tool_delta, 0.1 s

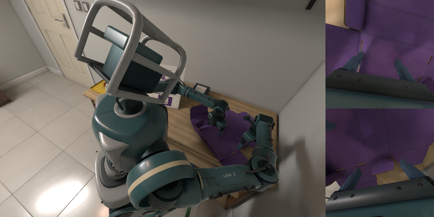R 496 713 443, 9 99 5, 90 -10 43, 110. L 346 738 561, 12 99 6, 44 1 -90, 90. Base. Camera 776, 2 71 71, 100 -3 0

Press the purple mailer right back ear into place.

R500496523500500500500 L495500523500500500500 B500500500
